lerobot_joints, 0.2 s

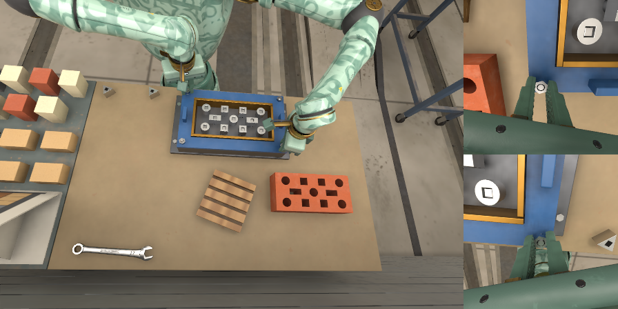R joints 110 -14 -101 97 -108 90 -131, 307 127 82, 0 0 -100, 54 -84 0, 16. L joints 128 87 -124 107 121 -101 142, 401 472 83, 1 0 -100, -100 -2 -1, 16. Torso joints 280. Base. Camera 692 318 691, -33 1 -94, -26 96 10
{"right_j1.pos": 110.2, "right_j2.pos": -14.1, "right_j3.pos": -101.4, "right_j4.pos": 96.5, "right_j5.pos": -107.6, "right_j6.pos": 89.9, "right_j7.pos": -130.6, "right_grip.pos": 14, "left_j1.pos": 128.4, "left_j2.pos": 86.8, "left_j3.pos": -124.2, "left_j4.pos": 107.1, "left_j5.pos": 121.5, "left_j6.pos": -100.9, "left_j7.pos": 142.2, "left_grip.pos": 14, "t1.pos": 279.5, "forward.pos": 0.0, "left.pos": 0.0, "turn_left.pos": 0.0}

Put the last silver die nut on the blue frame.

{"right_j1.pos": 109.9, "right_j2.pos": -14.1, "right_j3.pos": -101.8, "right_j4.pos": 96.3, "right_j5.pos": -107.7, "right_j6.pos": 89.7, "right_j7.pos": -130.7, "right_grip.pos": 0, "left_j1.pos": 127.9, "left_j2.pos": 86.5, "left_j3.pos": -124.4, "left_j4.pos": 106.9, "left_j5.pos": 121.1, "left_j6.pos": -100.0, "left_j7.pos": 141.8, "left_grip.pos": 0, "t1.pos": 279.5, "forward.pos": 0.0, "left.pos": 0.0, "turn_left.pos": 0.0}
